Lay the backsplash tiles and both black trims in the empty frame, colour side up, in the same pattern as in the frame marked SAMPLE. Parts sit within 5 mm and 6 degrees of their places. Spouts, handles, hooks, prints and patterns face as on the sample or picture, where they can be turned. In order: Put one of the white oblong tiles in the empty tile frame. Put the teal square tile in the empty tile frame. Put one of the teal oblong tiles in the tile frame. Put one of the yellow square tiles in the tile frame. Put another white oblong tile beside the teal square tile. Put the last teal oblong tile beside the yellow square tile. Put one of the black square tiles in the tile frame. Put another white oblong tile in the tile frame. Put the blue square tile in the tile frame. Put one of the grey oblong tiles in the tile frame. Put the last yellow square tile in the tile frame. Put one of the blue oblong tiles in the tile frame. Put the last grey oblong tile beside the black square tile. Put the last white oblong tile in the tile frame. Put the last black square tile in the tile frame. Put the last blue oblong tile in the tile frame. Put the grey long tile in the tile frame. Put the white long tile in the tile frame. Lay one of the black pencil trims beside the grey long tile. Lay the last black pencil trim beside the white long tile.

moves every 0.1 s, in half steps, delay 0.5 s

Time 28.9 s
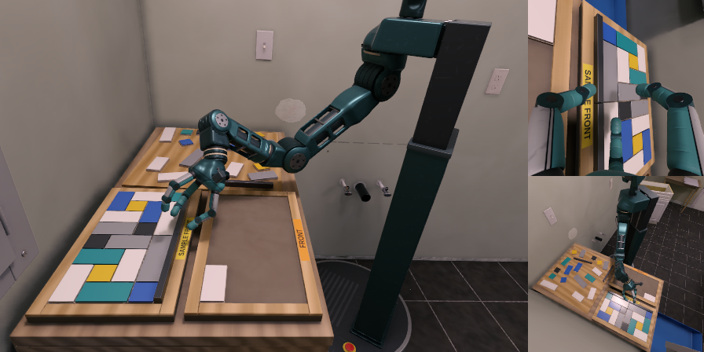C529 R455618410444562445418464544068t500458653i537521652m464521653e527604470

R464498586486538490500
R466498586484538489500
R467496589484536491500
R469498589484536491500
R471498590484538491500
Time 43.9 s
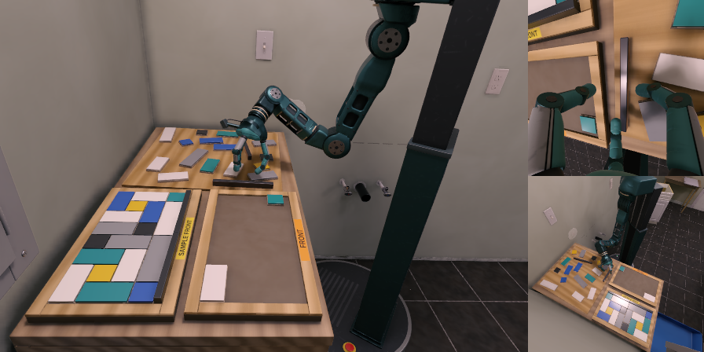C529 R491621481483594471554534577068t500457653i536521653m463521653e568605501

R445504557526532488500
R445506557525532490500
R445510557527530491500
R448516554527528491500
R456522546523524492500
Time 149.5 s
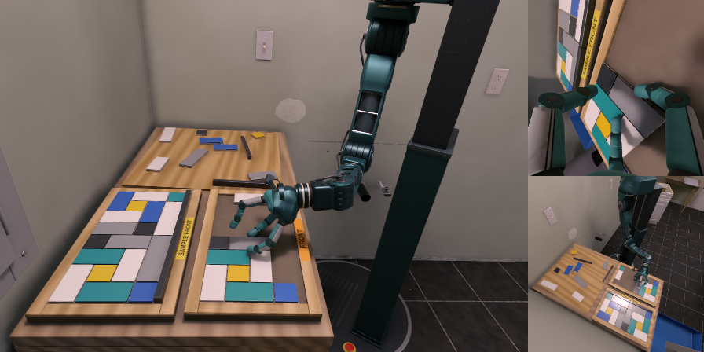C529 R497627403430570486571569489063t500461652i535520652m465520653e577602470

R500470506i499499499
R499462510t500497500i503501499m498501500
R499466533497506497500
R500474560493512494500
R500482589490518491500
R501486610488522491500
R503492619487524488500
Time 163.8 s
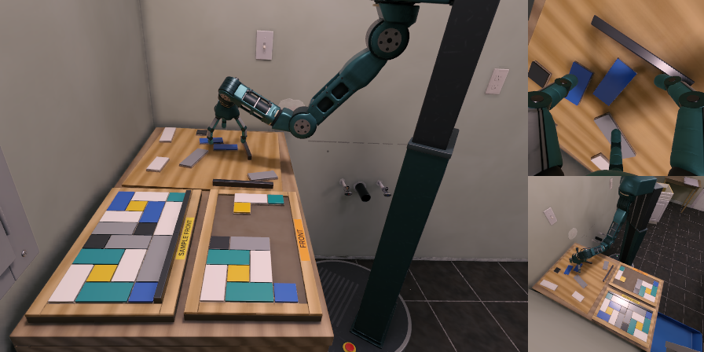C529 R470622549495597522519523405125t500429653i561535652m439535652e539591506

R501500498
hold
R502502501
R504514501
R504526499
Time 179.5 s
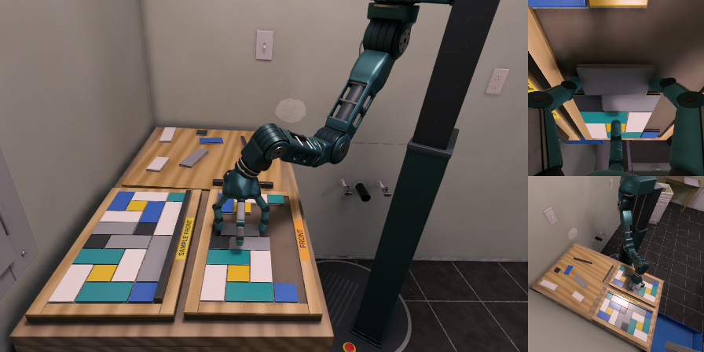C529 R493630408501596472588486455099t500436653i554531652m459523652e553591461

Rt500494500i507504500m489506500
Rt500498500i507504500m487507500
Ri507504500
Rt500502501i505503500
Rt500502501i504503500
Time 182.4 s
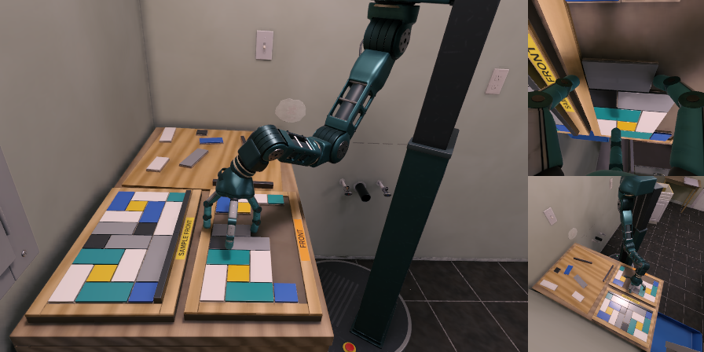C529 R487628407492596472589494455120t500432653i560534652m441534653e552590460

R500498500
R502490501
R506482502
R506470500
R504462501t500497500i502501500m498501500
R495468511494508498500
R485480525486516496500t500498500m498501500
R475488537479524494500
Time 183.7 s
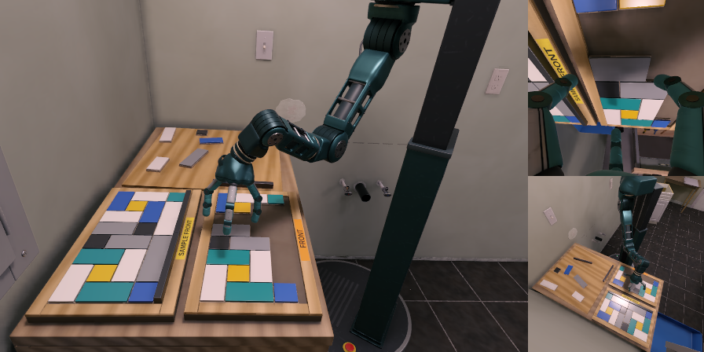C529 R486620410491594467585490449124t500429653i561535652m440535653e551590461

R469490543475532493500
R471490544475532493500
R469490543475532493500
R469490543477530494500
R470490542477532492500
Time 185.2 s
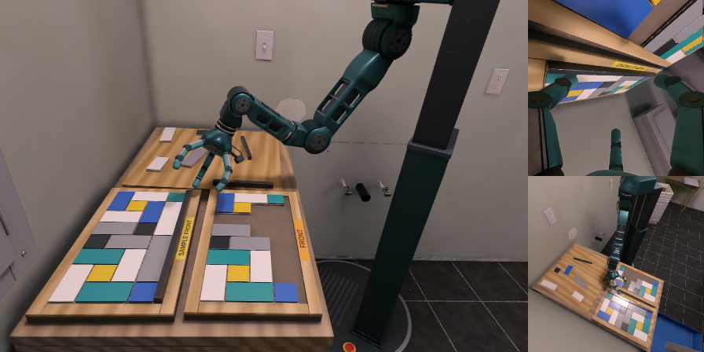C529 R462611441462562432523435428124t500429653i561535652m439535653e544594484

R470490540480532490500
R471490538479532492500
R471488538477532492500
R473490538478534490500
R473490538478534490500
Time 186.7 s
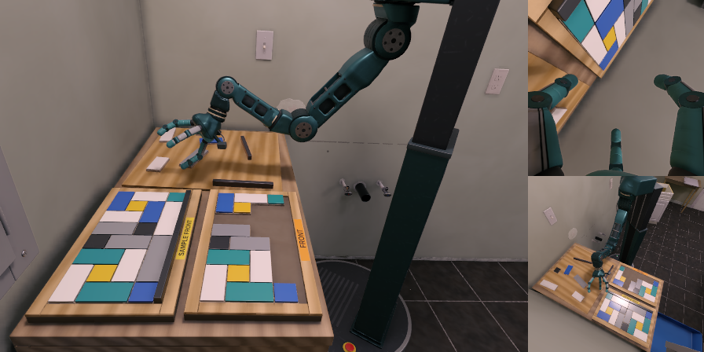C529 R438603472421543457457410490124t500429653i561535652m439535653e536590496

R472488536478532488500
R471488538480532488500
R471488538480532488500
R471488538478532488500
R471486538477532485500
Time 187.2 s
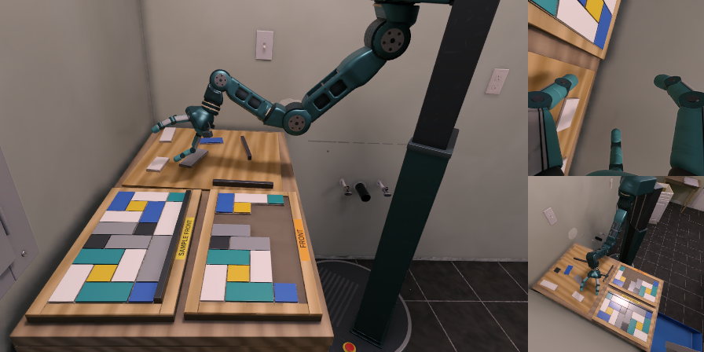C529 R430600481415545473449417520124t500429653i561535652m439535653e531585499

R472488536479530486500
R472488536478532488500
R471488538478532488500
R471486538477532485500
R471486538477530485500
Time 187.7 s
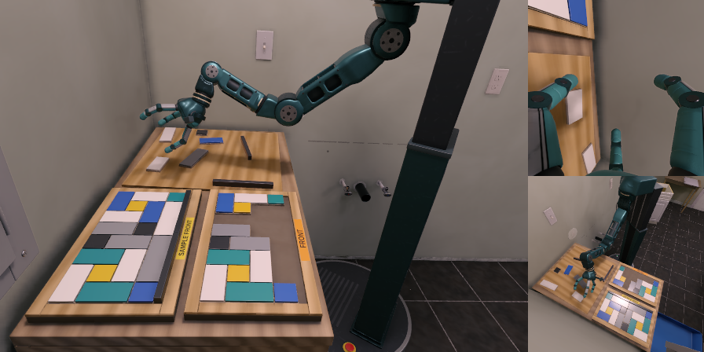C529 R422597491415551488450429550124t500429653i561535652m439535653e525579502

R471488538477530485500
R471488538478528488500
R476490529482524489500
R483492522488518492500
R491496512493510496500
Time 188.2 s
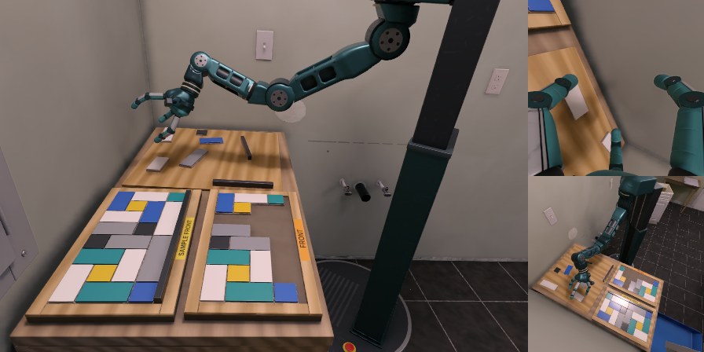C529 R415594501421561501460447575124t500429653i561535652m439535653e518569506

hold
R500498500
hold
hold
R501502498
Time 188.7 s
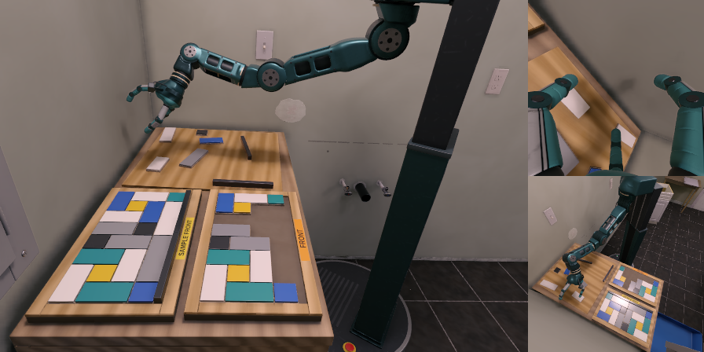C529 R409592508428569506472463588124t500429653i561535652m439535653e511554510

R500508500e500508500
R500522500e500520500
R500536500e500534500
R500548500e500542500
R500550500e500544500
R500546500e500542500
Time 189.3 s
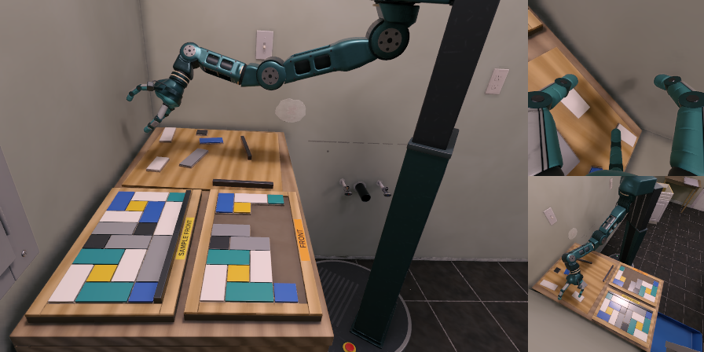C529 R409592509428569506473464589124t500429653i561535652m439535653e510553510

R500540500e500540500
R500540500e500540500
R500540500e500542500
R500542500e500542500
R500540500e500540500
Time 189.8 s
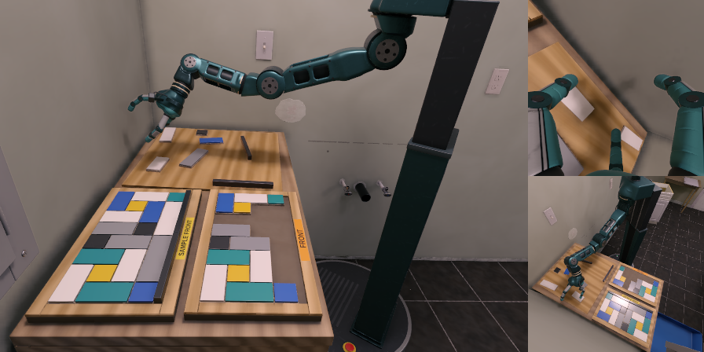C529 R409600509428569506473464589124t500429653i561535652m439535653e511562510

R500538500e500538500
R500536500e500540500
R500534500e500540500
R500526500e498538499
R500512500
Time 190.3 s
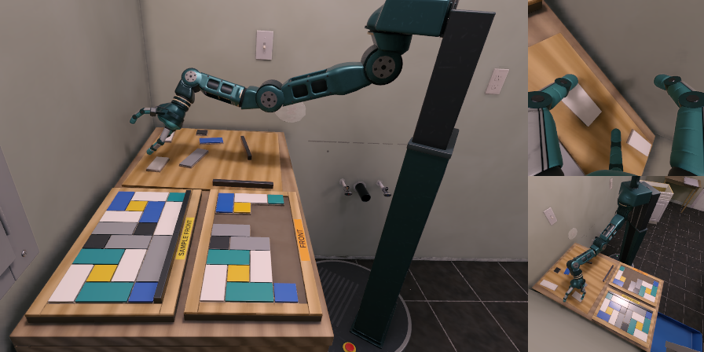C529 R409612509428569506473464589124t500429653i561535652m439535653e511572510

hold
hold
hold
hold
R500520500
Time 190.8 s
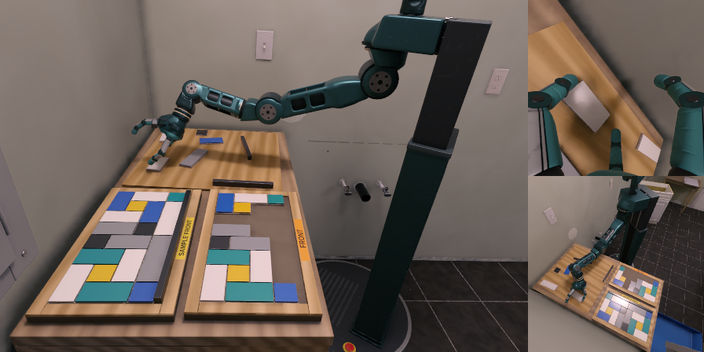C529 R409621509428569506473464589124t500429653i561535652m439535653e510582510

R501534498501500498500
R502538499
R500528500
R502522501
R500514500t500504500i497498500m502499500
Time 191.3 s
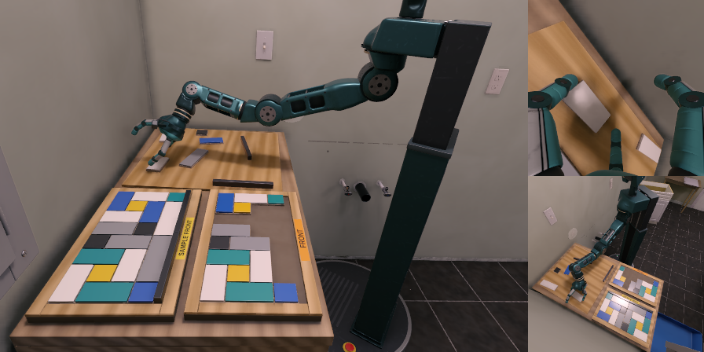C529 R409622509428569506473464589124t500429653i561535652m439535653e510583510

Rt500510500i492496500m507496500
R502506501t500513500i489494500m510494500
R502506501i495497500m509495500
R502504501t500494500i495497500m499500500
Rt500497500m504498500
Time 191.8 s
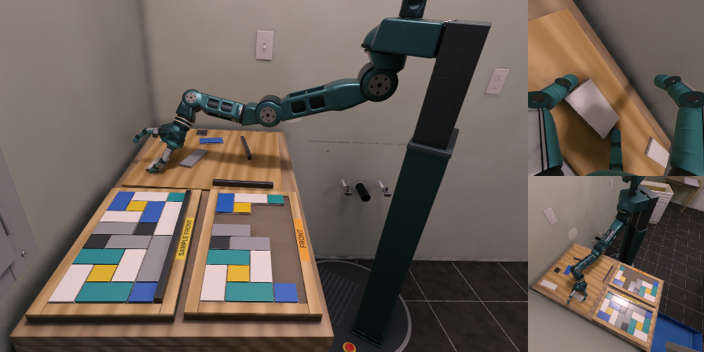C529 R409629509429570507473464589124t500429653i561535652m439535653e511584510

Rt500501501i493496501m509495501
Rt500505500i492495500m511493500
Rt500508500i490494499m513492500
Rt500509500i492495499
R501498498t500509500
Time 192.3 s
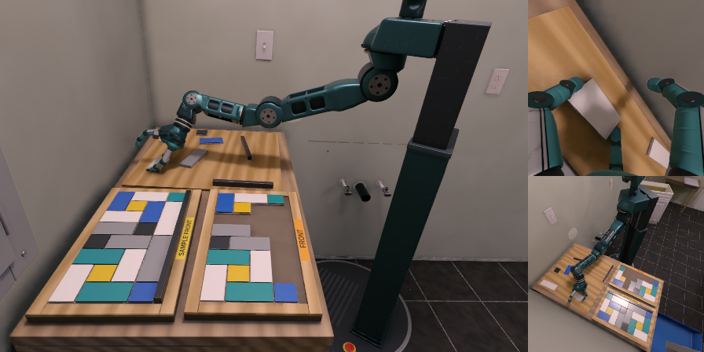C529 R409630509428569507473464589109t500437653i552530652m444532652e511585510

R502490499m512492500
R500476500t500508500i500500501m511493500
R501464496t500506500i503502500m508494500
R512458478500508500500t500505500i505503500m506495500
R528458458500520500500t500504500i505503500m505496500
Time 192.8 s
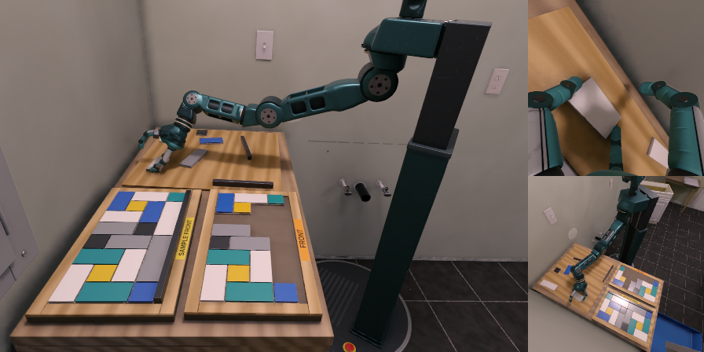C529 R409630509428569506473464589099t500436653i541523652m446531652e511585510

R547464436500530500500t500503500i504503500m504496500
R559472423500538500500m504496500
R566482417500540500500t500507500i499500500m506494500
R568488419500542500500t500509500i496498500m508493500
R571494422500542500500t500510501i495497500m510492501
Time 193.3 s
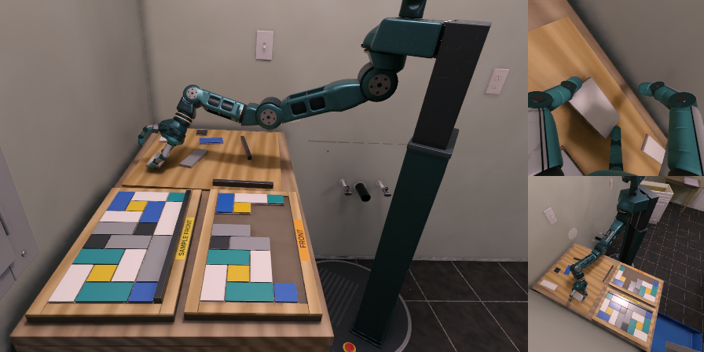C529 R410624507429570508474464590099t500436652i541524652m446531652e512587509

R573498423500542500500t500508501m510492501
R573498424500540500500t500507501i499499500m509492500
R575498423500540500500t500505500i501501500m507493500
R578500426500542500500t500507500i504502500m508496500
R578502426500542500500t500501499i509505500m497502500
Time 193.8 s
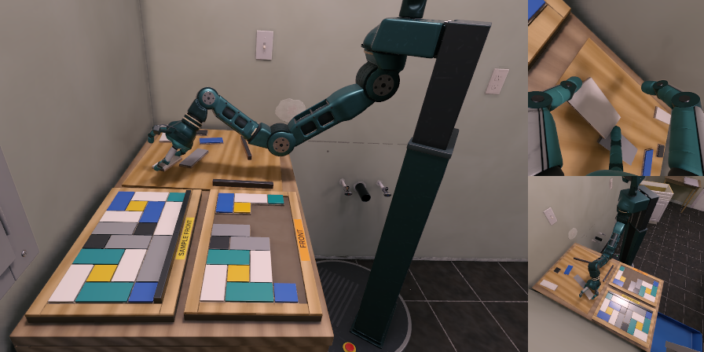C529 R425618489435570529503464593101t500436652i544525652m446531652e521604493

R581502425500542500500
R558500446502530501500t500499500
hold
R504500499
hold
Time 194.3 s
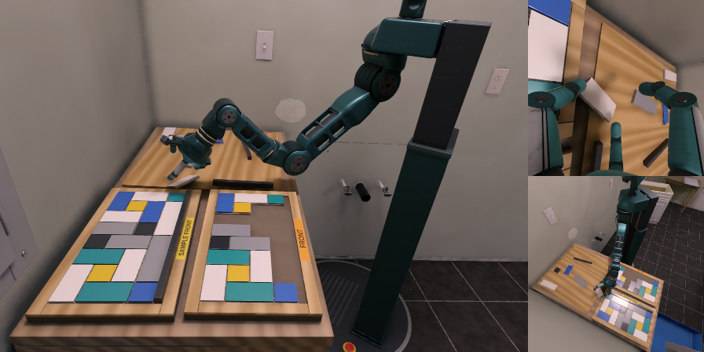C529 R443617473447570549533464587089t500442653i541524652m454527652e530610475

hold
hold
R499498512497496497500t500495500i505503500m495503500
R495496528494490492500t500489500i510506500m490506500
R492498545489484487500t500487500i511507500m489506500
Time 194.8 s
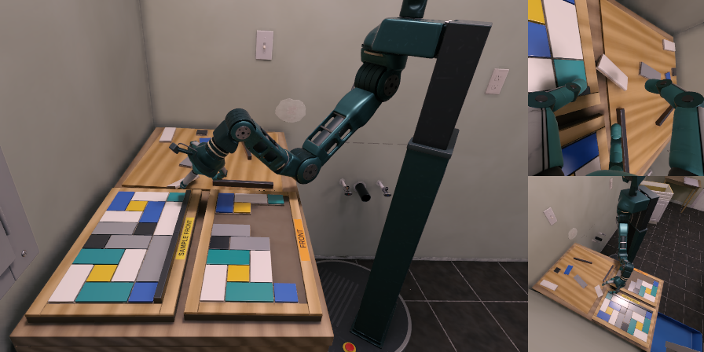C529 R458617461461569561554464576097t500443652i549528652m451528652e535611466

R489500555486478484500
R487504563484476481500
R487508563484476481500t500499500
R487516561484478481500
R490522559484478481500
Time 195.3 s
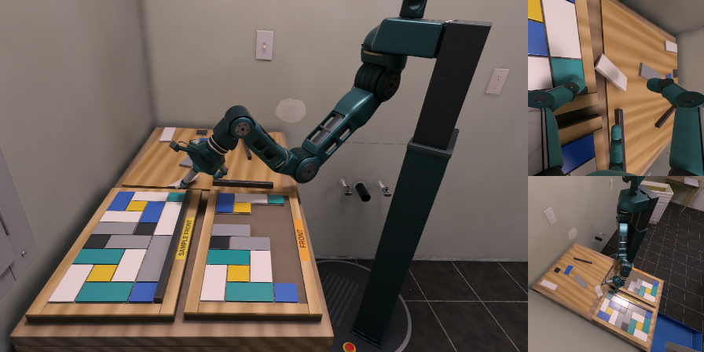C529 R457617463460571558550464579107t500438653i553531652m447531653e534611468

R491524549486482484500
R492526537491486487500
R495530519496492493500
R498532506
R500528500
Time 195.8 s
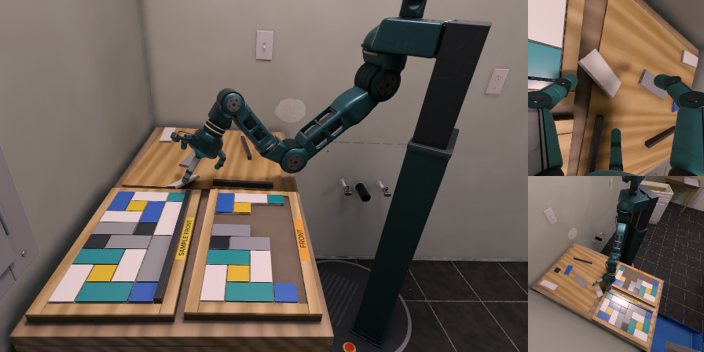C529 R454619477463584540527469591124t500429653i561535652m439535653e528610482

R499522502
R496512505
R491504510
R491500512
R490500514
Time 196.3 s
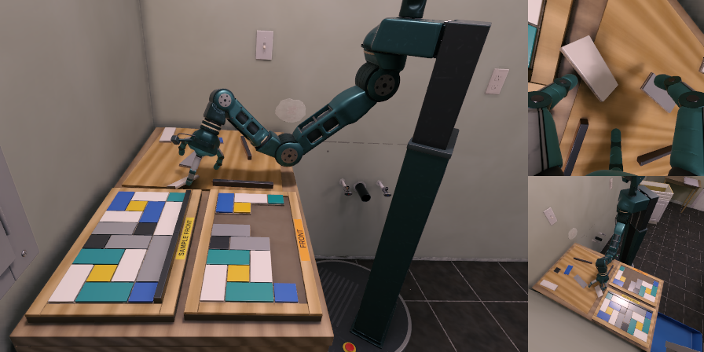C529 R452627485467589530515473595124t500429653i561535652m439535653e526610490

R491502516
R491502516
R491502516
R490502514t500501500
R496502507
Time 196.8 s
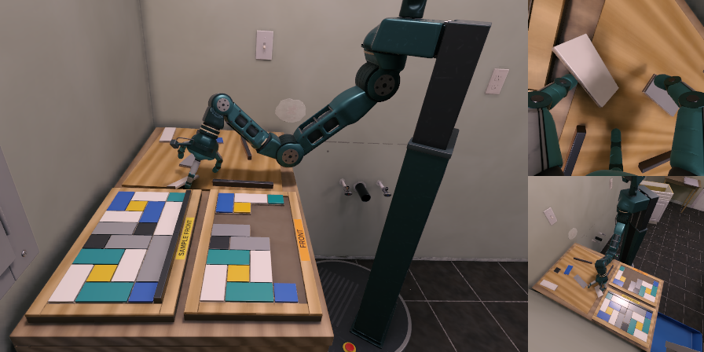C529 R451630486467589531515473595124t500429653i561535652m439535653e527610491

R502502499
R508498494
R510492492
R505480497
R494472498499500502500
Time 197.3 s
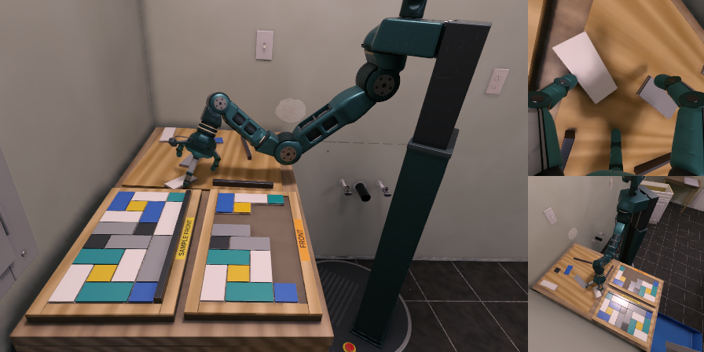C529 R449630490467589530515473595124t500429652i561535652m439535653e525609493

R471472492503500511500
R450482480509500519500
R437488472512500526500
R439488473512500526500
R461492483508500517500
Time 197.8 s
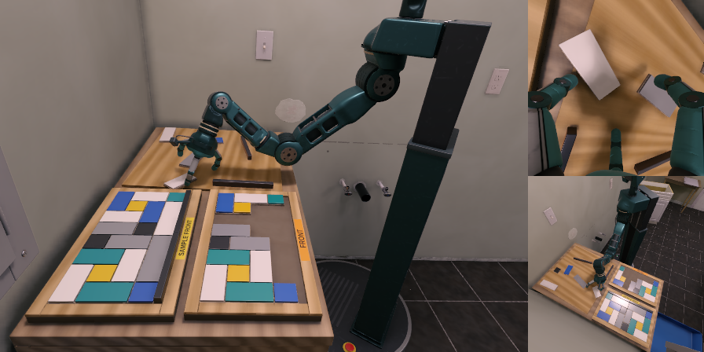C529 R450629489467589531515473595124t500430652i561535652m439535653e526609493

hold
hold
hold
hold
R499516498499502502500
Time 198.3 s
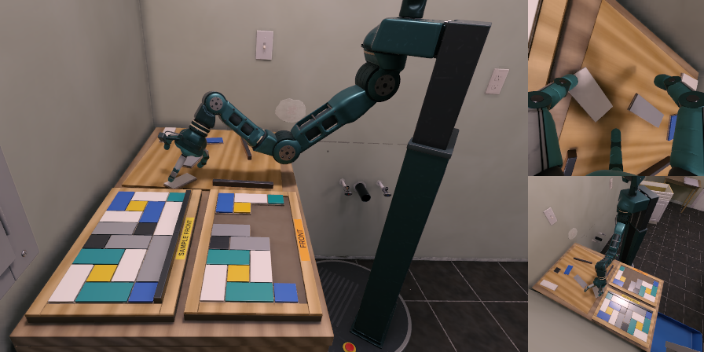C529 R439624486455582535519470594124t500430652i561535652m439535653e523606488

R496530493499504502500
R498534493
R499526498
R500520500
R500514500t500503500i497498500m502499500
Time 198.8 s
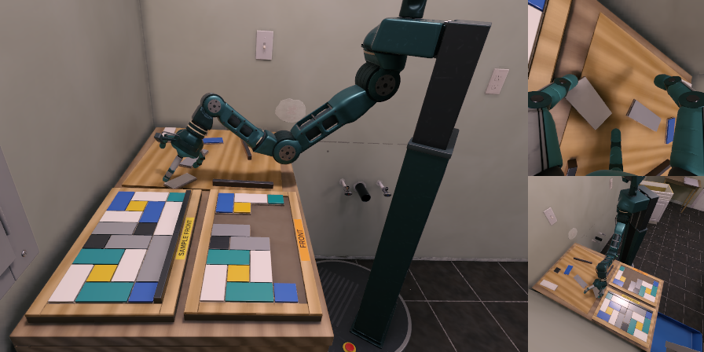C529 R436623484451579537520469593124t500430652i561535652m439535653e523606487

Rt500508500i492496500m507496500
R502504499t500512500i489494500m511494500
R502504499i495497500
R502502499t500495500i495497500m499500500
Rt500498501m504498501
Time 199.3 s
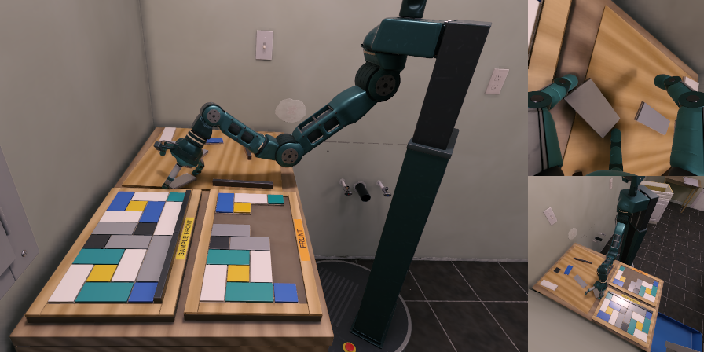C529 R435630483451579538522469592124t500430652i561535652m439535653e525608487

Rt500503501i492496501m509495501
Rt500508500i492495500m510494500
R498502499t500510500i490494500m512493500
Rt500511500i492496499m512493500
R500494500t500510500
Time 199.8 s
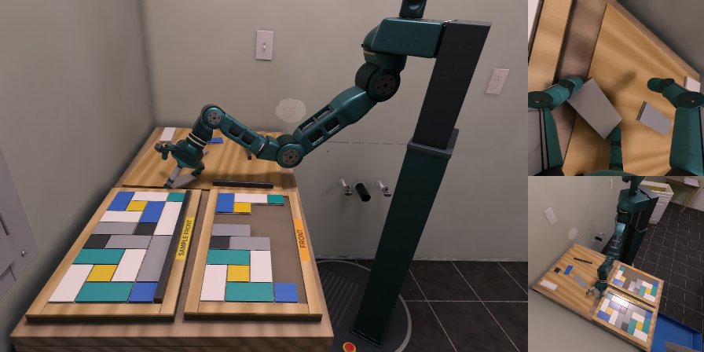C529 R436631483451579538522469592109t500436652i552530652m445532652e526609487

R500486500m511492500
R498474501t500508500i501500500m510493500
R502466499500502500500t500506500i503502500m508494500
R516460486500508500500t500505500i505503500m506495500
R534458468500516500500t500504500i505503500m504496500
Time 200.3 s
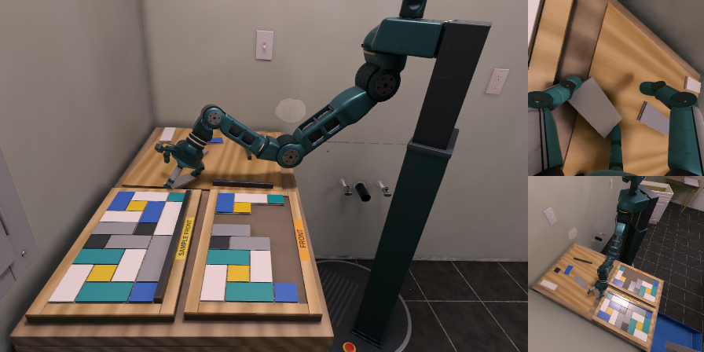C529 R436631483451579538522469593099t500435653i541523652m447531652e526609487

R554462448500524500500i505503501m504496500
R569472436500530500500m504496500
R577484430500534500500t500507501i499499500m507494500
R578492428500536500500t500510501i494497500m510492500
R578496428500536500500t500511501i493496499m511491500
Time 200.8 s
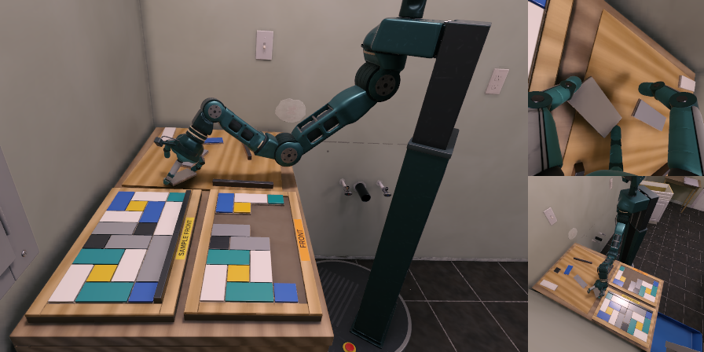C529 R437625482452579539524469592100t500435652i541524652m447531652e525607486

R578498428501536498500m511491500
R578498428501536498500t500508500i499499500m510491500
R578500428500536500500t500506500i503502500m507493500
R577502430500536500500t500505500i505503500m506494500
R577502430500536500500t500504500i505503500m505495500
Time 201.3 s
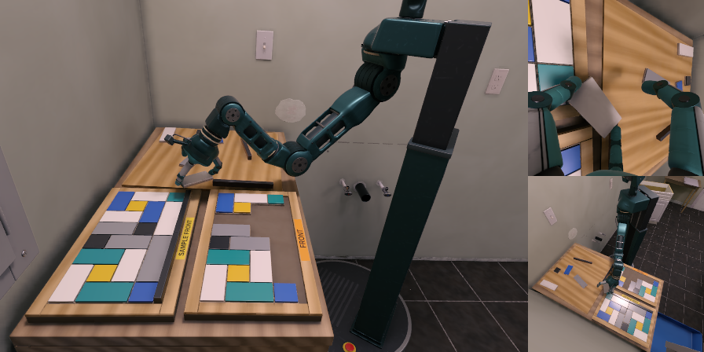C529 R454618467463579549547470583101t500435652i544525652m446531652e531610473

R577506430500536500500t500503500i504503500m504496500
R573512431500534500500t500504500i502501500m505495500
R559518444501528498500t500508500i498499500m507494500
R544516462501520498500t500510501i495497500m509492500
R522510481t500510501i494497500m510491500
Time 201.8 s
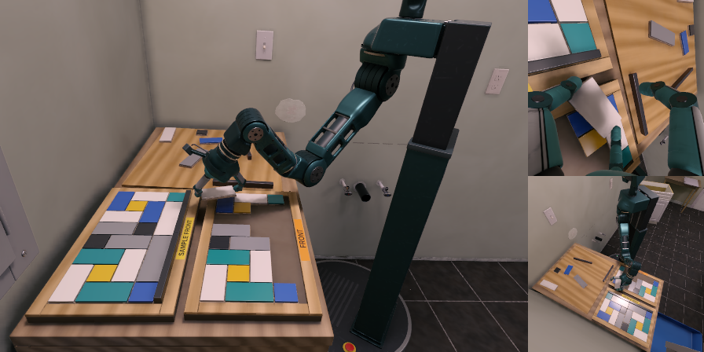C529 R475618449481579558571470564100t500435652i542524652m446531652e539609458

R508504494t500508501i497498500m510491500
Rt500507500i500500501m509492500
Rt500505500i503502500m507493500
R500500500t500504500i505503500m505495500
R500506500498500499500t500503500i505503500m504496500
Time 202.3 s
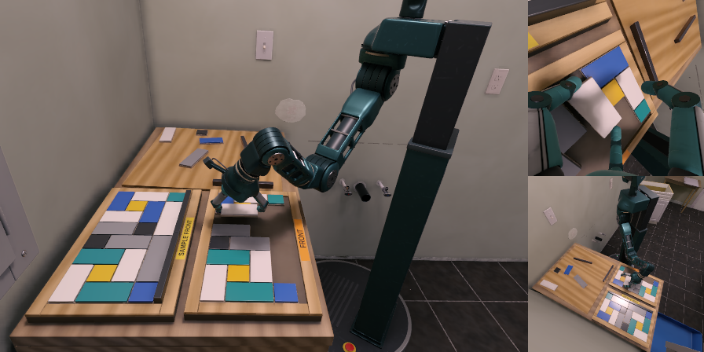C529 R492622434497578562585469543101t500436652i543525652m446531652e545607448

R499512498499500498500m504497500
R499516498t500506500i499500500m505495500
R501514498t500509501i495497500m509493501
R502512501t500511500i493496499m511491500
R500510500m511491500
R499510502t500508501i498499500m510492500
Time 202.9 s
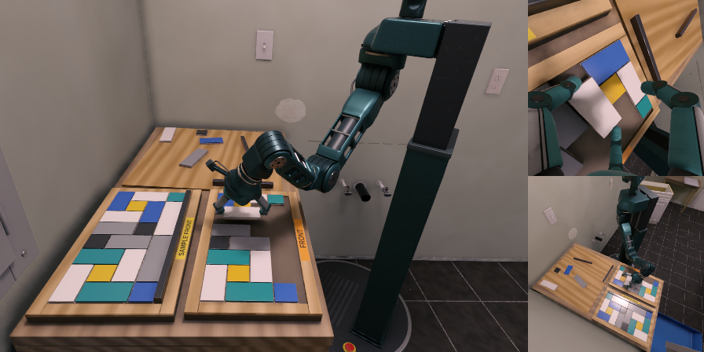C529 R493623433498579562585469542102t500435652i544526652m446531652e546607448

R499508504t500505500i501501500m507494500
R501506504t500499500m499500500
Rt500497500m496502500
Rt500496500i501501500m495503500
R499506502t500496500i502501500m495503500
